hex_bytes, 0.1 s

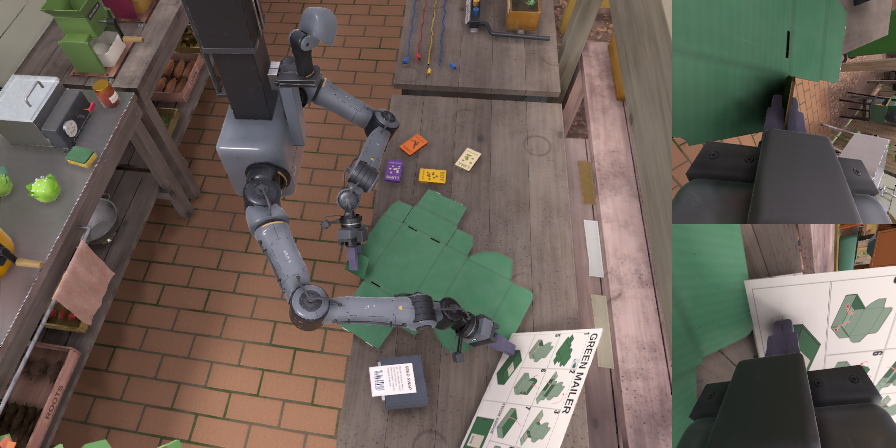R 344 1357 428, 82 47 -32, 44 -88 -16, 0. L -65 1377 708, 4 68 -74, -50 -62 -60, 7. Base. Camera 1408, -8 85 53, 100 9 0

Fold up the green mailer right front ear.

800800800800800800F257E98017F7800800800FFF800800800
